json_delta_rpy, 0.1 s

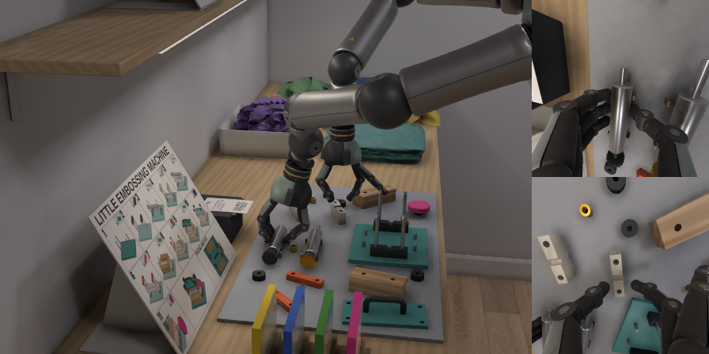R 514 -142 71, 0 0 -100, -93 -36 0, 30, tips 0 -25 145, 23 101 130, 0 23 146, -23 103 129. L 632 36 36, 25 1 -97, -97 -2 -25, 24, tips 0 21 144, 23 -21 146, 0 -21 147, -23 -21 146. Base. Camera 337 1568 765, 19 -92 -35, -98 -21 -1

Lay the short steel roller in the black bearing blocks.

{"left": {"grip": 0.24, "thumb": {"thumb_x": 0.0, "thumb_y": 3.8, "thumb_z": 0.1}, "index": {"index_x": 0.0, "index_y": -3.5, "index_z": 0.1}, "middle": {"middle_x": 0.0, "middle_y": -3.6, "middle_z": 0.2}, "ring": {"ring_x": 0.0, "ring_y": -3.6, "ring_z": 0.2}}}
